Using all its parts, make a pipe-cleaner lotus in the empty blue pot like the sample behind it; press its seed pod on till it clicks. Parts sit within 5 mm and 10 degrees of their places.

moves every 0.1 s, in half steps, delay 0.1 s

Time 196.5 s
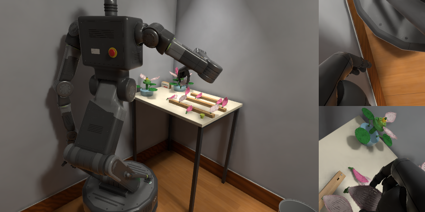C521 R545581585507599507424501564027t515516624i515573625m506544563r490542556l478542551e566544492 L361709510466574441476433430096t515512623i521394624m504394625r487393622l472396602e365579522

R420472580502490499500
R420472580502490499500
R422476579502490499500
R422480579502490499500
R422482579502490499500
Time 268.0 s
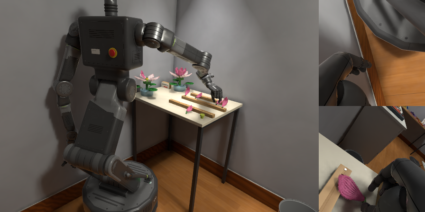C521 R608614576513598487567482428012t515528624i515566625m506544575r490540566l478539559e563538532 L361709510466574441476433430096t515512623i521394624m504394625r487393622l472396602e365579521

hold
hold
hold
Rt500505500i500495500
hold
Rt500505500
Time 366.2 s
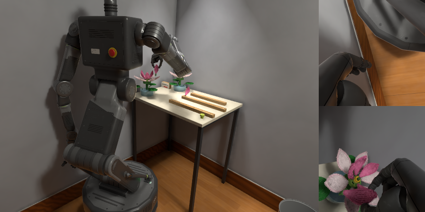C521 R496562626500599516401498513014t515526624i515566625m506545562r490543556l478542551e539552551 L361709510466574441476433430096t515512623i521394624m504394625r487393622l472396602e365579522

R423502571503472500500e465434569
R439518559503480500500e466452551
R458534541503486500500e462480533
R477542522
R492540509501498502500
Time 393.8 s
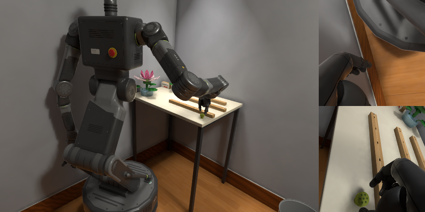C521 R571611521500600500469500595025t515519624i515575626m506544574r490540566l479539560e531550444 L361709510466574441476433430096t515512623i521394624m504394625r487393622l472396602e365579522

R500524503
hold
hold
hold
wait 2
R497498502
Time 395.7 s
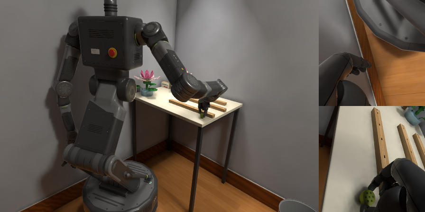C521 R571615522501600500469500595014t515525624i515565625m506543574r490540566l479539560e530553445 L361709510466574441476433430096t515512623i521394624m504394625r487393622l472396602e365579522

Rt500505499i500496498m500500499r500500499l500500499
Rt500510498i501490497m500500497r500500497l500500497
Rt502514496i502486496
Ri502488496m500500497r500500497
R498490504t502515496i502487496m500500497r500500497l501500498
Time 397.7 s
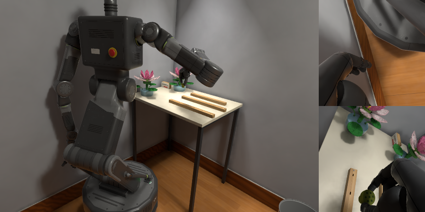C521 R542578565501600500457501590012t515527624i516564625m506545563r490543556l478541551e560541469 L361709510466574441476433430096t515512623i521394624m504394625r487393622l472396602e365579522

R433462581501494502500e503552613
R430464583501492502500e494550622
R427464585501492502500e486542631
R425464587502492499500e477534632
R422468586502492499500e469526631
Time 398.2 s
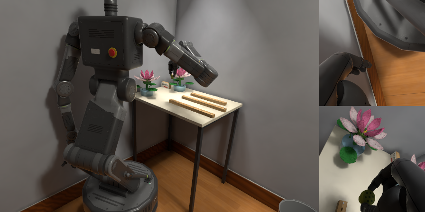C521 R525568585500600500452500588012t515527624i516564625m506545563r490543556l478541551e562551499 L361709510466574441476433430096t515512623i521394624m504394625r487393622l472396602e365579522

R421470585500492500500e462516626
R423474583501494502500e456508618
R421478585501494502500e450504613
R421486585
R420492583502496499500
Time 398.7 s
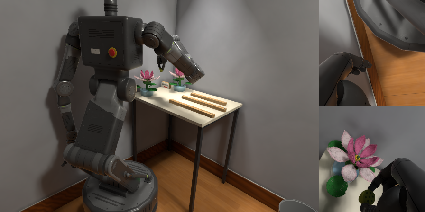C521 R506561606501600500446500584012t515527624i516564625m506545563r490543556l478541551e552555531 L361709510466574441476433430096t515512623i521394624m504394625r487393622l472396602e365579522

R419500581502496499500
R419514579
R426532568
R440550550
R460560530
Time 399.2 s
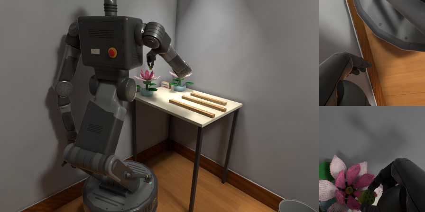C521 R485563626501600500444501583012t515527624i516564625m506545563r490543556l478541551e537553552 L361709510466574441476433430096t515512623i521394624m504394625r487393622l472396602e365579522

R480560513
R495548504
R503526500
hold
hold
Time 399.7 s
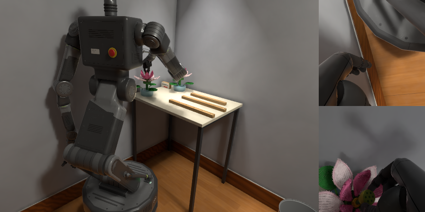C521 R479575630501600500444500583012t515527624i516564625m506545563r490543556l478541551e532558551 L361709510466574441475433430096t515512623i521394624m504394625r487393622l472396602e365579522

R501500502
hold
hold
R503502500
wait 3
R504508502500502500500
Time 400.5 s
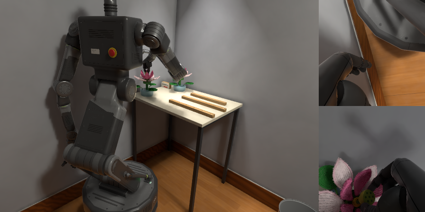C521 R480576629501600501444500583012t515527624i516564625m506545563r490543556l478541551e532558551 L361709510466574441475433430096t515512623i521394624m504394625r487393622l472396602e365579522

R506514501497504500500
R504516499
R503514500
R501514502
R501512502
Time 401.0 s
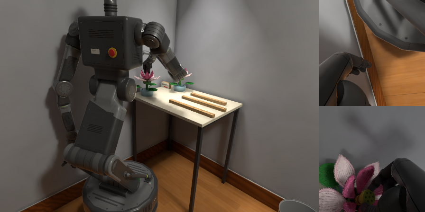C521 R480579629501600499446501584012t515527624i516564625m506545563r490543556l478541551e532559550 L361709510466574441475433430096t515512623i521394624m504394625r487393622l472396602e365579522

R501508502
hold
hold
R501508502t502517495i502484495
R501514502t503528490i504474490m500500501r500500501
R501520502t504532487i505470487
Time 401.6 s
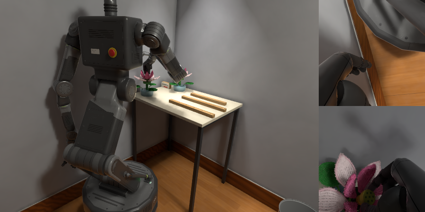C521 R480580629501600500446501584012t515527624i515564625m506545563r490543556l478541551e532560549 L361709510466574441475433430096t515512623i521394624m504394625r487393622l472396602e365579522

R503524500t504533486i505469486
Ri504469486r500500499
Rm500500499
hold
hold
R501510502
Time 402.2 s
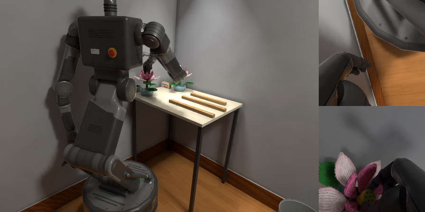C521 R480581630501600500446500584011t515528624i516563625m506545563r490543556l478541551e532560549 L361709510466574441475433430096t515512623i521394624m504394625r487393622l472396602e365579522

R501500502
R500498500
hold
hold
Rt503530489i504472488
R501498502t502522493i502479492l500501499
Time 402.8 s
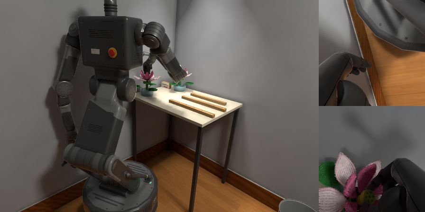C521 R480580629501600500446501584011t515528624i516563625m506545563r490543556l478541551e532560549 L361709510466574441476433430096t515512623i521394624m504394625r487393622l472396602e365579522

R501496502t502516496i502484495
R501494502t502512497i502488496
Rt502510498i502490498
Rt502508498i501492498
Rt501507499i500494499m500500501r499500501l500499501
Rt501506499i500495499m500500502r500500502l501499502
Rt501505499m500500503r500499503
Rt501503499i501497499m500500501r500500501
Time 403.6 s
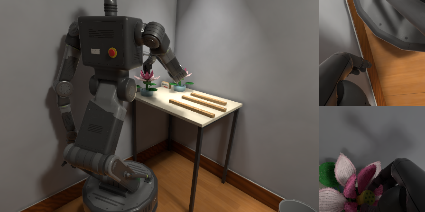C521 R480580629501600499446501584013t514527625i515564626m506545563r490543557l478541552e532560549 L361709510466574441475433430096t515512623i521394624m504394625r487393622l472396602e365579522

Rt500500499i500499500m500500499r500500498l500500499
Rt500499500i500501500r500501498
R503498500t500498500i500501500
Rt500498500i500502499m500500499l500501499
Rt500497500i500503500
Ri500505500m500499503r500499502l500499501
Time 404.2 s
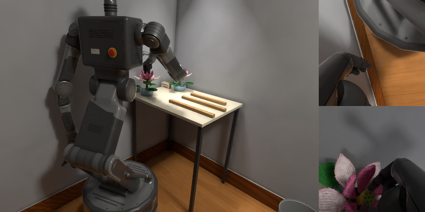C521 R480580629501600499446501584016t514524624i515566626m506545563r490543556l478541551e532560549 L361709510466574441475433430096t515512623i521394624m504394625r487393622l472396602e365579522

Rm500499506r500500504l501498505
Rt501500500m500501507r500499504l500498504
Rm500500506r500497505l500500505
R501492502m500500502r500497504l500499504
R501476502m500500502r500498504l501499504
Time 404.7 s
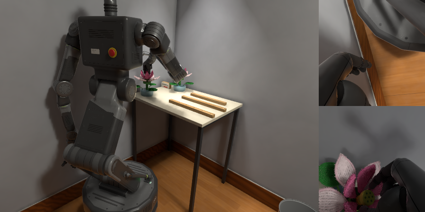C521 R480580629501600499446501584020t515522624i515571626m506544570r490541560l478540555e532560549 L361709510466574441475433430096t515512623i521394624m504394625r487393622l472396602e365579522

R501456502m500500502l501499503
R501442502r500500502
R501434502m500500502
R502432503m500500502r500501501
R504440502
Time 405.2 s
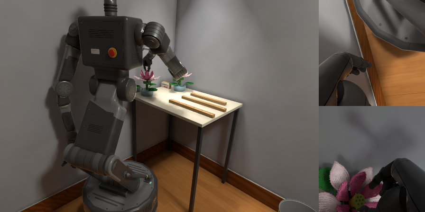C521 R480569629501600500446501584020t515523624i515571626m506544572r490539565l479539559e533555553 L361709510466574441475433430096t515512623i521394624m504394625r487393622l472396602e365579522

R503454500
R503470500
R501486502
hold
hold
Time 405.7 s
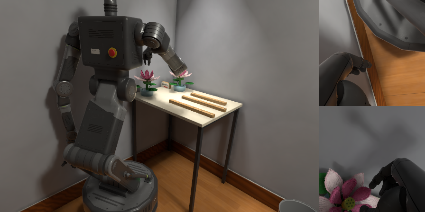C521 R480558629501600500446501584020t515523624i515571626m506544574r490540566l479539560e533551557 L361709510466574441475433430096t515512623i521394624m504394625r487393622l472396602e365579522

hold
hold
hold
hold
hold
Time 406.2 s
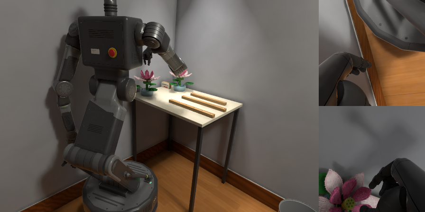C521 R480558629501600499446501584020t515523624i515571626m506544574r490540566l479539560e533551557 L361709510466574441475433430096t515512623i521394624m504394625r487393622l472396602e365579522

hold
hold
hold
hold
hold
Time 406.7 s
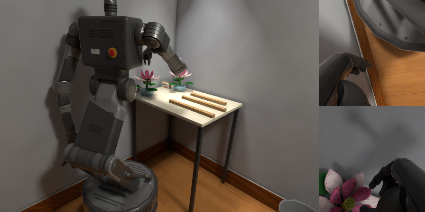C521 R480558629501600499446501584020t515523624i515571626m506544574r490540566l479539560e533551557 L361709510466574441475433430096t515512623i521394624m504394625r487393622l472396602e365579522

done
